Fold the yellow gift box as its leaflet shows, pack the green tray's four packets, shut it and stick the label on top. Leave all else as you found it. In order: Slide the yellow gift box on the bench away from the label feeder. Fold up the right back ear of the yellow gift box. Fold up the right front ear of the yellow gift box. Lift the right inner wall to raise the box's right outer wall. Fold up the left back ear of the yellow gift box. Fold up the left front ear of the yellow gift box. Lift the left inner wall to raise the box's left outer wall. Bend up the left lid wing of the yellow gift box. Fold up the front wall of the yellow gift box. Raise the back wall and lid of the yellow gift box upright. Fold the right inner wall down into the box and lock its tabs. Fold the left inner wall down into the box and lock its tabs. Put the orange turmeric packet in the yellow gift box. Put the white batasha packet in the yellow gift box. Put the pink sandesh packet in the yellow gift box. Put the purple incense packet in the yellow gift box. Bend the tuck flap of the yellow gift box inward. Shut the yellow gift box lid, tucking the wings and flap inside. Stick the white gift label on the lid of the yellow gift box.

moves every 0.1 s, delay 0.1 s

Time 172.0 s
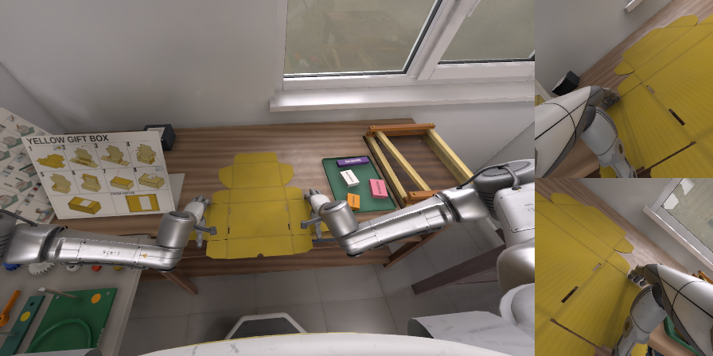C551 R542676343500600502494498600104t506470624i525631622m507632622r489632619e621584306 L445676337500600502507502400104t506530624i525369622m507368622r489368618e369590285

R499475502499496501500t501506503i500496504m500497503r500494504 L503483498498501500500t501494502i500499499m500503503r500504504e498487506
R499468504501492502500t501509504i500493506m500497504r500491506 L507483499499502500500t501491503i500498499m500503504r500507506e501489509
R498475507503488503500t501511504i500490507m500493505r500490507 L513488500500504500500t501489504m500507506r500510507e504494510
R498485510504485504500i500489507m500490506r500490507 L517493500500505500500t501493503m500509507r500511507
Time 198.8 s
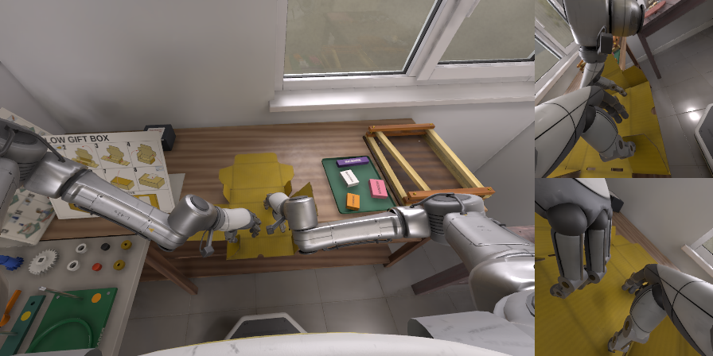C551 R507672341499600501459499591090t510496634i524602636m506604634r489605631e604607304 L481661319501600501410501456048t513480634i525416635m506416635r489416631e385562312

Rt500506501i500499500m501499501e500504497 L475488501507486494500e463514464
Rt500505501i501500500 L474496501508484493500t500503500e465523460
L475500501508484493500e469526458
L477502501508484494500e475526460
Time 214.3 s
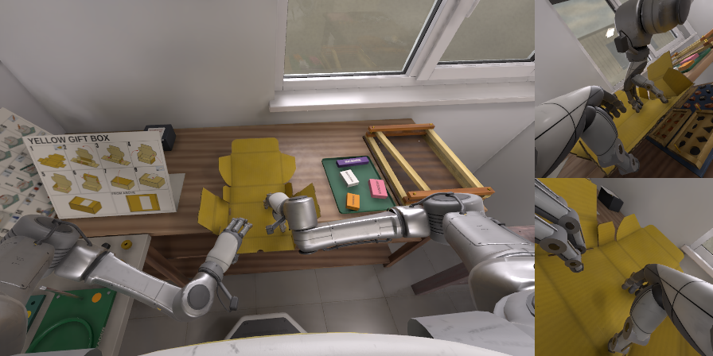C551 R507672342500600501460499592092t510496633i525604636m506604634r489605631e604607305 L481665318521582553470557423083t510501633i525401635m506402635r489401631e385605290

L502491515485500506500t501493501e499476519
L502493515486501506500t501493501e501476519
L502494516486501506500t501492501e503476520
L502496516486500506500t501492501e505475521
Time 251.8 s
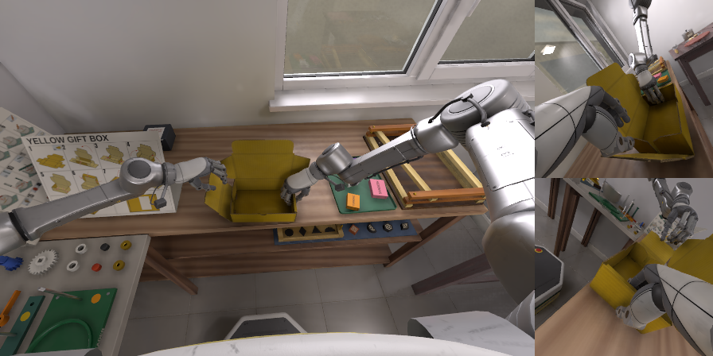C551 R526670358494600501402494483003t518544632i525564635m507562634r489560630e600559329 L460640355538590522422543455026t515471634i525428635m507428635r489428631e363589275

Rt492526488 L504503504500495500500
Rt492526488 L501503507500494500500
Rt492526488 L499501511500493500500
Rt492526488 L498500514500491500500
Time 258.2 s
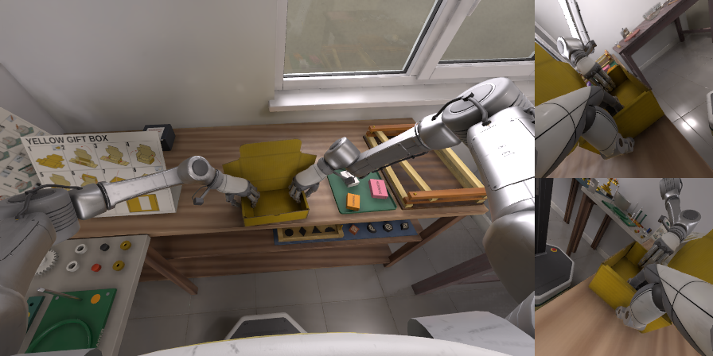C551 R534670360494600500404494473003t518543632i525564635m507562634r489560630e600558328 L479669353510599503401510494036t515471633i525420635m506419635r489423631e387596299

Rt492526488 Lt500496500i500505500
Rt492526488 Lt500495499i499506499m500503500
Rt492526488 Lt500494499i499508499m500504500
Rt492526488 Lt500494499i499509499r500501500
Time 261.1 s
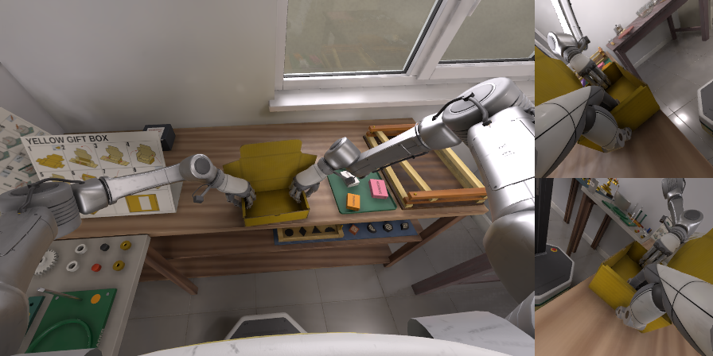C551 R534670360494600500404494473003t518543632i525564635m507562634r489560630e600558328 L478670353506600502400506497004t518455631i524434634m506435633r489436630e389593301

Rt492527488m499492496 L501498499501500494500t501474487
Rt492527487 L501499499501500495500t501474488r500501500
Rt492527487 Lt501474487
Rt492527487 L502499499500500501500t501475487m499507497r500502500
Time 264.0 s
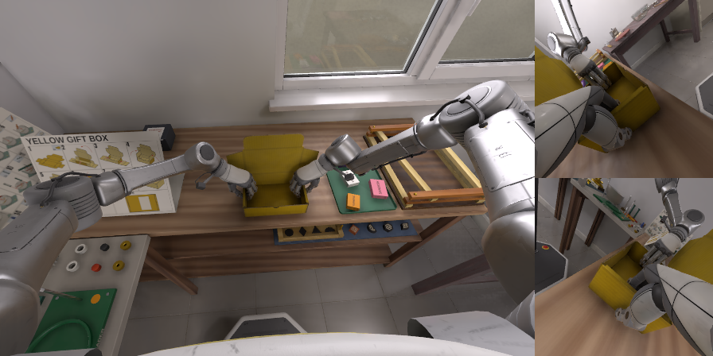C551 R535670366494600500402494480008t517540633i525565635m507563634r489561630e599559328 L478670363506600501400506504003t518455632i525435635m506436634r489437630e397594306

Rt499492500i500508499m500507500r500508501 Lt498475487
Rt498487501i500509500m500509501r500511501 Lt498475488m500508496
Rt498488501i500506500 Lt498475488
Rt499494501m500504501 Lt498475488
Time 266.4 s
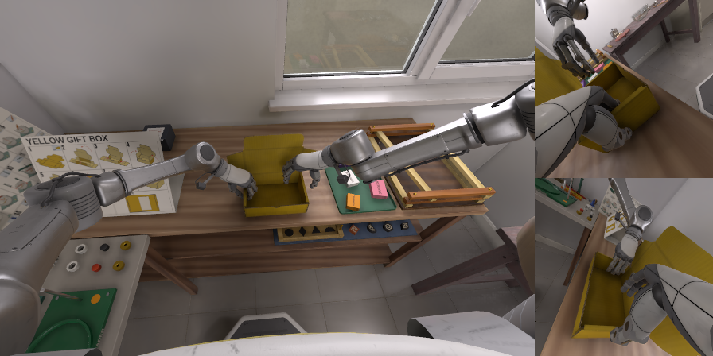C551 R528647360494600504407493536075t511506634i525597636m506597636r489597631e616545319 L479670363507600501400506504003t518455632i525435635m506436634r489438630e397595306

R484497485500518500500r500504500 Lt496474487
R484497484501517501500 Lt496474487
R484497484501517501500 Lt496474487
R483497485501518500500 Lt495474487
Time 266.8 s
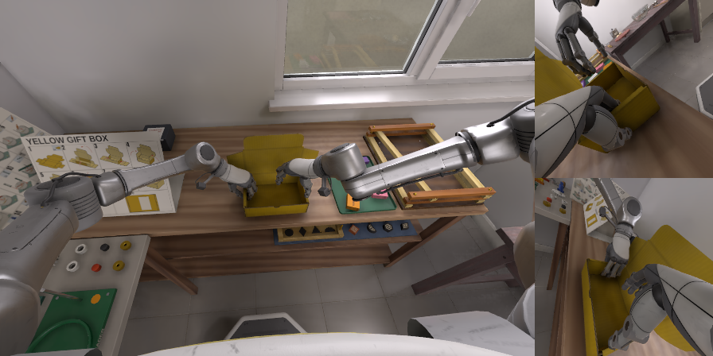C551 R521646354494600506420492560087t510499634i525602635m507602636r489603631e619554316 L479670363507600501400507504003t518455632i525435635m506436634r489438630e397595306

R482498485500518500500 Lt495474487
R481498484500518500500 Lt495474487m500510495
R477499483501518500500e475523513 Lt495474488
R472502483501518500500 Lt495474488
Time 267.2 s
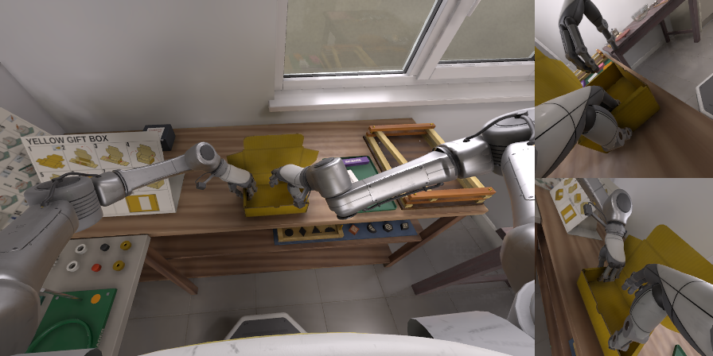C551 R512645347496600507443492582087t510499634i525602635m507602636r489603631e612567319 L479670363506600501400506504003t518455632i525435635m507436634r489438630e397595306

R464504483500517500500 Lt495474487
R460506482500517500500e449533517 Lt495474487
R462506483500515500500e448529514 Lt495474487
R467505486501513500500e454525509 Lt495474487
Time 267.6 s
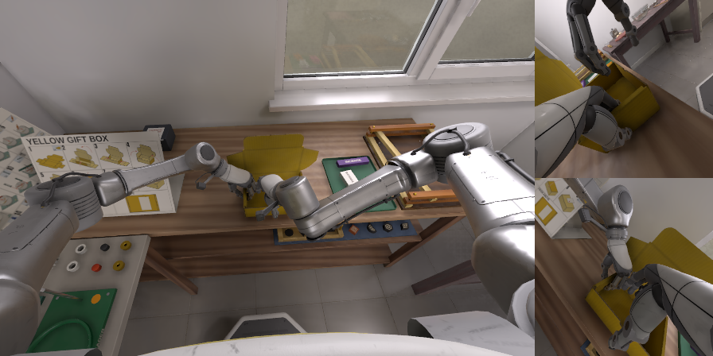C551 R498648340496600508463492593087t510499634i525602635m507602636r489603631e598577325 L479670363507600501400506504003t518455632i525435635m507436634r489438630e397595306

R475504489501510499500 Lt495474487
R482504491500507499500 Lt495474487
R487508493500505500500 Lt495474487
R491511496500504500500 Lt495474487
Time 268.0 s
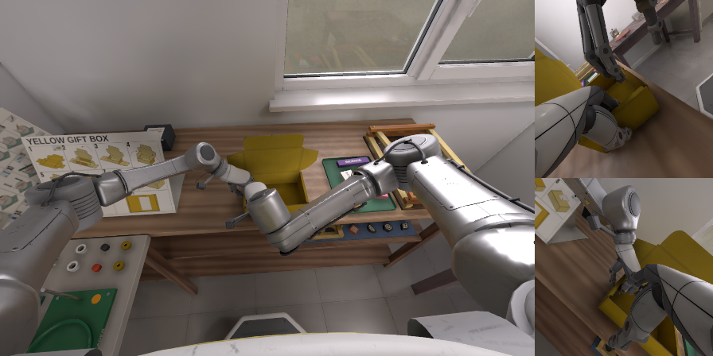C551 R488650336498600508477492597087t510499634i525602635m507602636r489603631e582587327 L479670363507600501400507504003t518455632i525435635m507436634r489438630e397595306

R496507498 Lt494474487
Lt494474487
Lt494474488
Lt494474488
R501500499 Lt494474487
R502503501 Lt494474487
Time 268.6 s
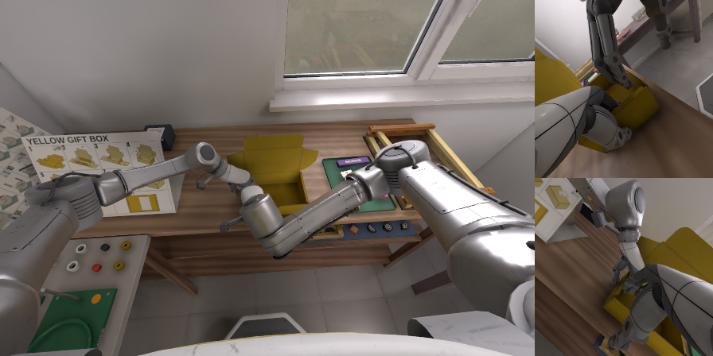C551 R487653336499600508479492598087t510499634i525602635m507602636r489603631e578590326 L479670363507600501400507504003t518455632i525435635m507436634r489438630e397595306

R503506503501499500500 L500501499t494474487
R502507502 L500502499t494474487
R501507501 Lt494475487
R501508500e500501500 Lt494475488
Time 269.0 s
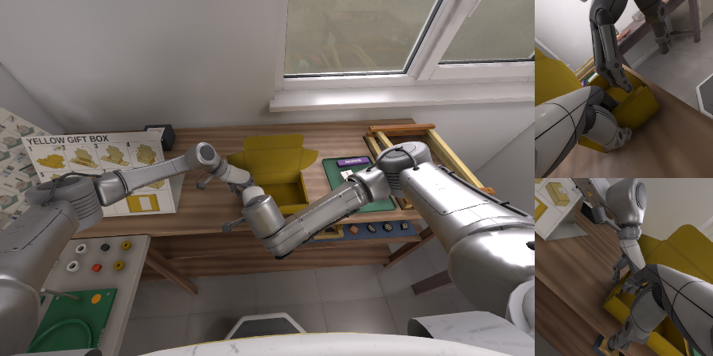C551 R487655337499600509478491597087t510499634i525602635m507602636r489603631e579591326 L479670363507600501400507504003t518455632i525435635m507436634r489438630e397595306

R501509500 Lt494475488
R502512500499500500500 Lt494475488
R502515500 Lt494475488
R503517500 Lt494475488
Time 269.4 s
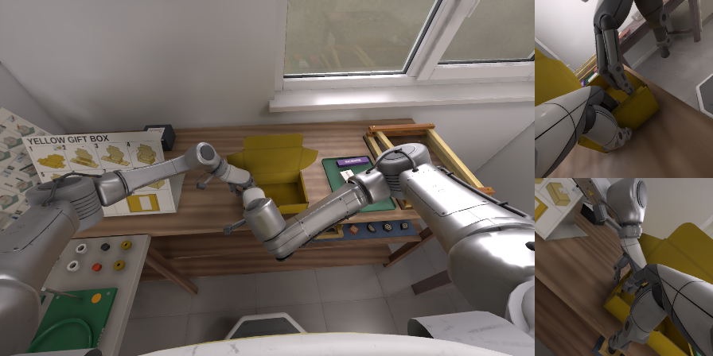C551 R487656338497599511478488597087t510499634i524602635m507602636r489603631e579592326 L479670364507600502400506504003t518455632i525435635m507436634r489438630e397595307

R503520501i501500501 Lt493475487m499511494
R503521502 Lt493475487
R503521502 Lt493475488
R504522503i500498501 Lt493475488
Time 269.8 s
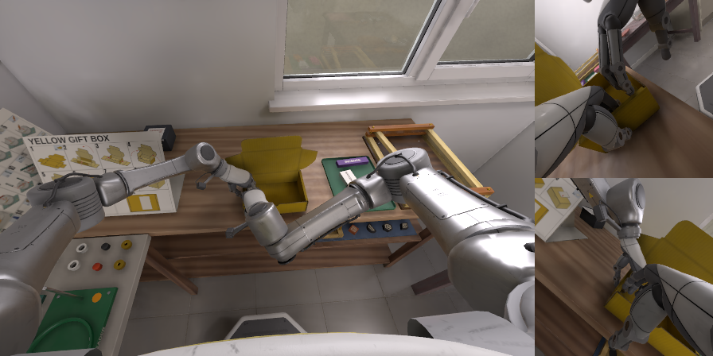C551 R487658338494599515478484596088t510499634i525604635m507602636r489603631e580594326 L478670364506600502400506504003t518455632i525435635m507436634r489438630e397595308

R504523503i499497501 Lt493475488
Ri498496501 Lt493474488
R504518502i497489503 Lt493474488
R503510501i496482505 Lt493474488
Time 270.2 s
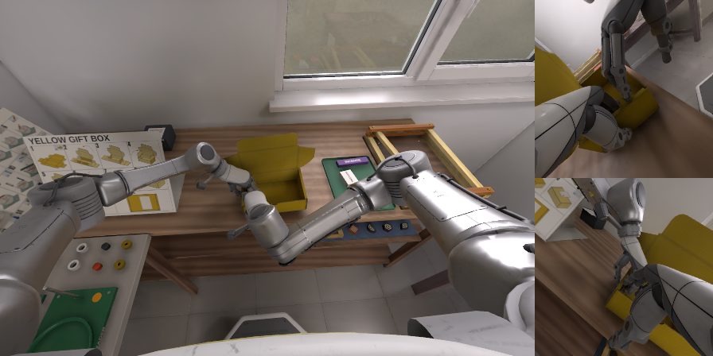C551 R487659339494598516478483596094t510499634i528616632m507602636r489603631e580595325 L478670364506600502400506504004t518456632i525435635m507437634r489438630e398595308

R502502500i497476505e495490507 Lt493474488
R500497499i498473505 L501501499t493474488
R499494498i499472504 Lt493475488
R500496496i500473503 Lt493475488
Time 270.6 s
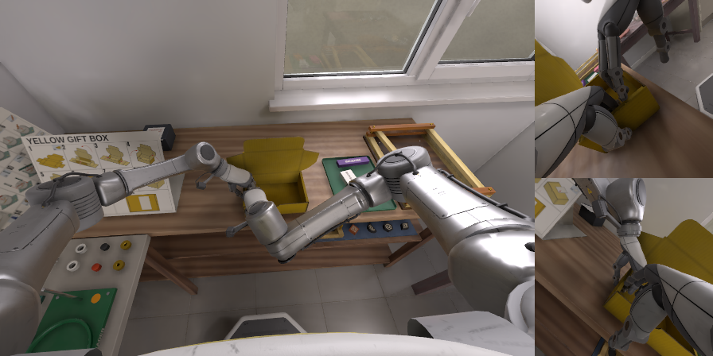C551 R487658338496599513479486597092t510499634i524612634m507602636r489603631e580593325 L479670363506600501400506504003t518455632i526435635m507437634r489438630e397595307

Ri500479501 Lt493475488
Ri501501500 Lt492475488
Ri501512500 Lt492475488
Ri502514499 Lt492475488
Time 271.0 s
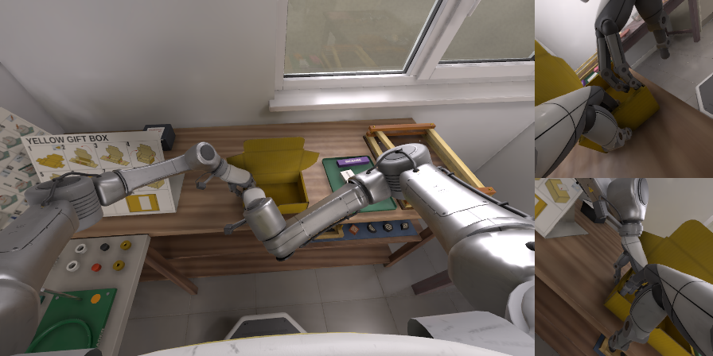C551 R488657337498600509479491597079t510499634i523588636m507602636r489603631e579592325 L479670363506600501400506504003t518455632i526435635m507436634r489438630e397595306

R500498499i502512499 Lt492475488
R500492500i501509499 Lt492475488
R502485500i501507499 Lt492475488
R510478501i500501499e511483505 Lt492476488
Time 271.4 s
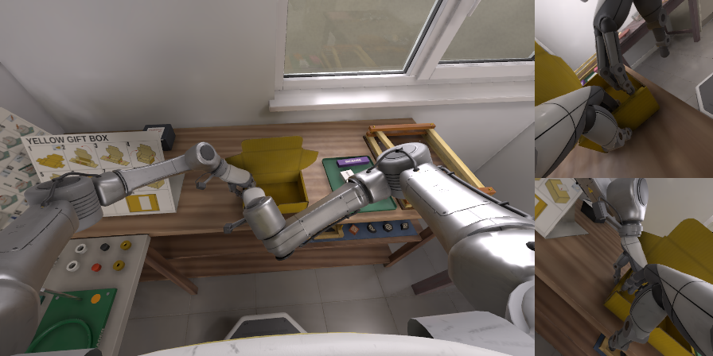C551 R487656337498600509479491597087t510499634i525604636m507602636r489603631e579591326 L479670363506600501400506504003t518455632i526435635m507436634r489438630e397595306

R518474502500498500500i500498500 Lt496483493i498512496m499508496r500503499
R526480504500497499500i500497501 Lt498495498i499504499m500502499r500501500
R531488507500495499500 Lt500501500i500499500m500499500r500499500
R538493510500493499500i500499500e544475492
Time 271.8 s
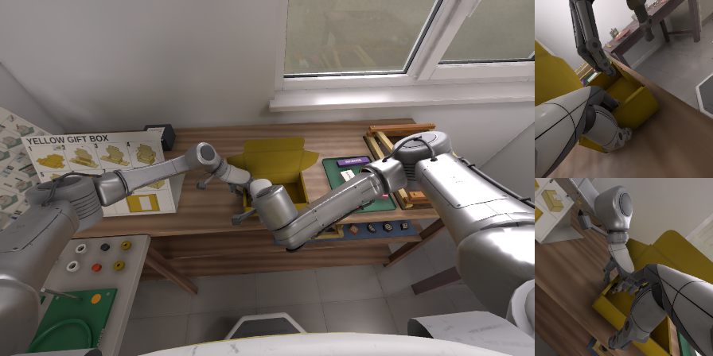C551 R496646339498600509475491596087t510499634i525604636m507602636r489603631e592582326 L479670363506600501400506504005t518456632i525434636m507436634r489437630e397595306

R544494512500492499500e549471487 Li500499500m500499500r500499500
R547495513499492499500e551471481 Lt500501500r500499500
R548496513499491499500t500501500i500499500m500499500r500499500e550472476 Lt500503500i500497500m500497500r500497500
R547498515500491499500t500503500i500498500e545472475 L500498499t498511501i500493499m500493500r500492500
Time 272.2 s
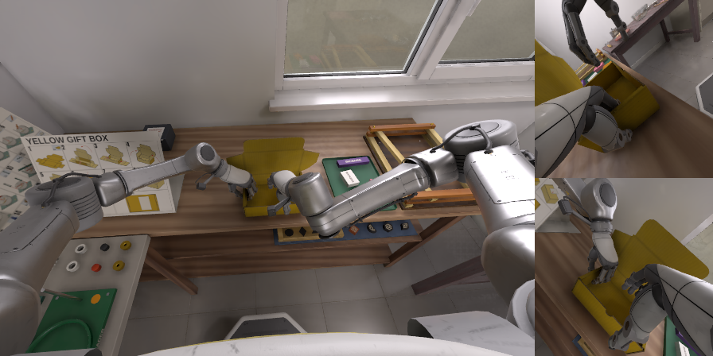C551 R513644343499600508465492593087t510499634i525603635m507602636r489603631e608572321 L479671363506600501400506504008t517458632i525433636m507434634r489436630e397595306

R546500517500492499500t500511501i499494501m500497500r500498500e539472475 L500493499t497515502i500492500m500491501r500490501
R545503519500492499500t500501500i500498500m500499500e533476475 L500476499t498511502i500496500m499494501
R545505520500491499500t500504500i500497500m500498500r500497500e529479475 L500460499
R545506520500491499500t500515499i500491500m500495499e524482477 L499457499i499500500
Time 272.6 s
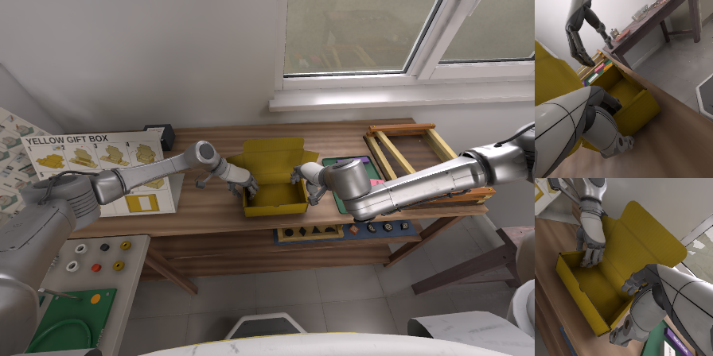C551 R533644351500600508453493588077t511506635i525598636m507600636r489601631e625560309 L479666363506600502400506504030t515471634i525425635m507426635r489426631e395592307

R544506518500490499500t500500499i500499500m500497500r500497500e519483480 L498462498500499500500t500501500m500499500r500498500
R544508514500487499500t500501500i500498500m500498500r500497500e515485482 L493469495499495499500t500501500i500499500e487488497
R542509509500484498500t499495499i500501499m500498500r500496500 L488476493499491499500t500502500m500499500r500498500e481490491
R537509503500483498500 L481485490500488498500t500503500i500498500m500498500r500498500e475490486
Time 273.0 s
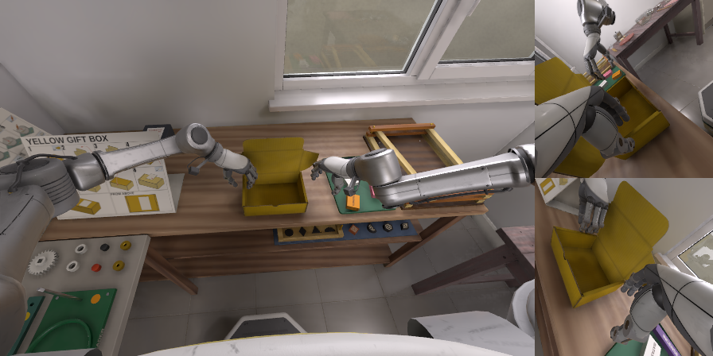C551 R553648359500600508438494579070t512509634i525595636m507597635r489598631e634553299 L477650362506600502400506501032t515473634i525425635m507425635r489424631e389583307

R532508499500483498500t500501500 L477491488500485498500e472490481
R529509495500482498500t500502500i500498500r500498500 L475495486500483498500t500503500i500497500m500497500r500498500
R526509494500482498500i500497500m500498500r500498500 L476496486500483498500i500498500m500498500
R525508493500482498500i500498500m500499500r500497500 L476497486500483498500t500503500i500497500m500497500r500497500
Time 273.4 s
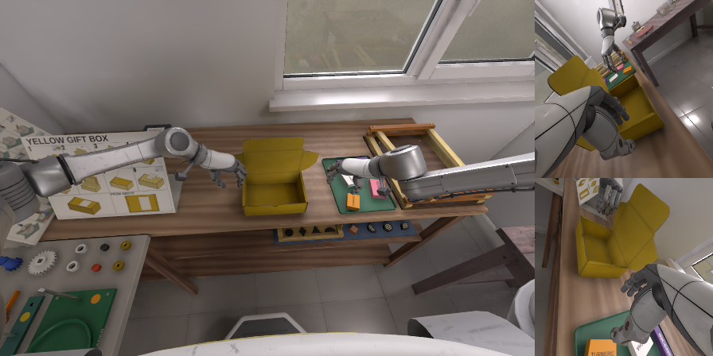C551 R568652359501600508419496559068t512510634i525594635m507595635r489594631e638548295 L469645358508600504403509479037t514476634i525423635m507422635r489422631e376578299

R525508493499483498500t500509500i500495500m500497500r500496500 L476497486500483498500t500502500i500499500m500499500r500498500
R525509493499483497500t500502500i500497500m500498500r500498500 L476497486500483498500t500503500i500497500m500497500r500497500
R522508493500484497500m500496500r500498500 L476496486500483498500i500498500m500499500
R513504496500490499500 L476496486500483498500t499503500i500497500m500497500r500497500
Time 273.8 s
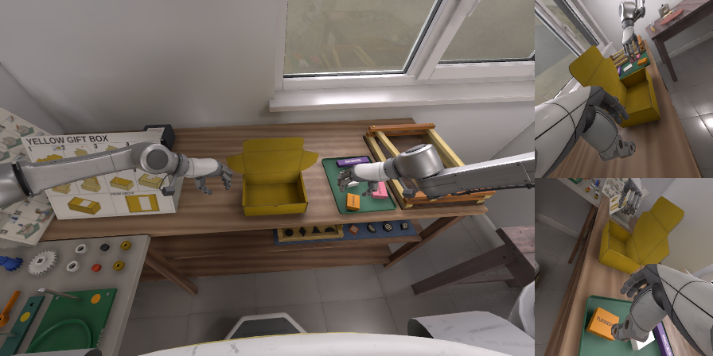C551 R579656357502600508407499536059t513515634i525589635m507592635r489591631e638545295 L458644352510599506412512455043t514479634i525420635m507420635r489419631e365571290

R504500498t500499500 L479496488500485498500i500498500
L488498492500491499500
hold
hold
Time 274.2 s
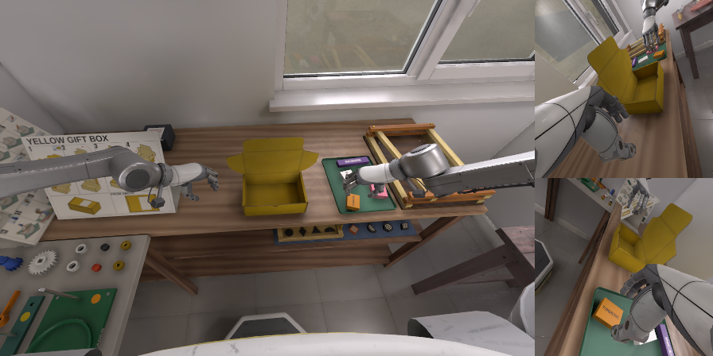C551 R583657356502600509404499527060t512513634i525589635m507589635r489590631e638545296 L450643348511599509423514437048t513482634i525417635m507417635r489416631e359564283

hold
R499515498 L500499499
R498529497
R498529498500501500500
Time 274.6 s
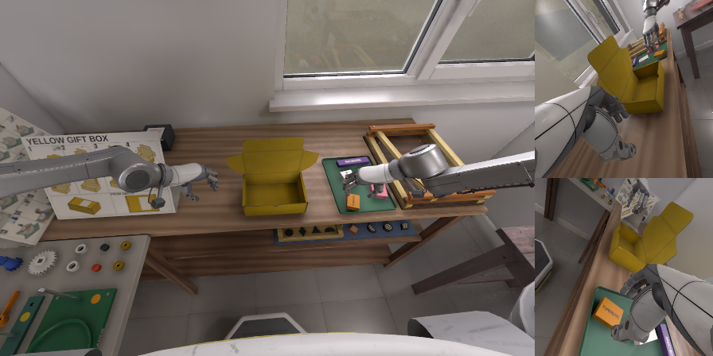C551 R583662356502600508404500527060t512513634i525589635m507589635r489590631e637551296 L450643348511599509423514437049t513482634i525417635m507417635r489416631e359564283

R498521498
R498515498
R499510499t500502500i500498500m500498500r500498500
R499505498t501505500i500495500m500495500r500495500
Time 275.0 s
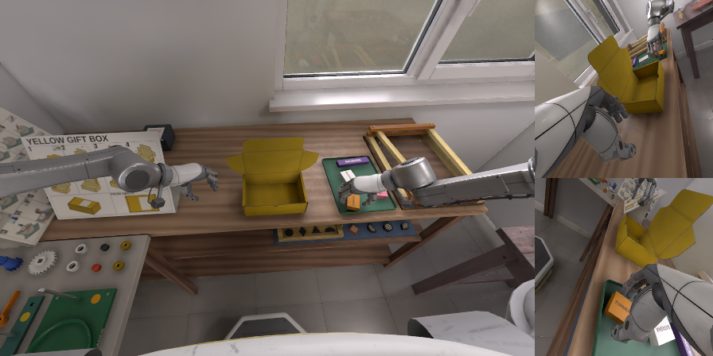C551 R582670355502600508404500528060t512513634i525589635m507589635r489590631e636556297 L450643348511599509423514437049t513482634i525417635m507417635r489416631e359564283

R499502499r500495500
Rt501504500i500495500m500495500r500495500
Rt501504500i500495500m500495500r500495500
Rm500495500r500495500
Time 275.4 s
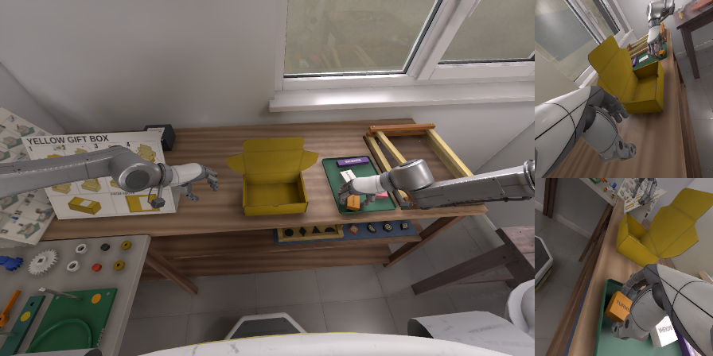C551 R582671356502600508404499528051t513518634i525586635m507584635r489584631e636558297 L450643348511599509423514437049t513482634i525417635m507417635r489416631e359564284

Rt501503500m500495500r500495500
R502502498t501503500i500495500m500495500r500495500
R502501498t500499500m500500501r500495500
R501497498m500501500r500501500
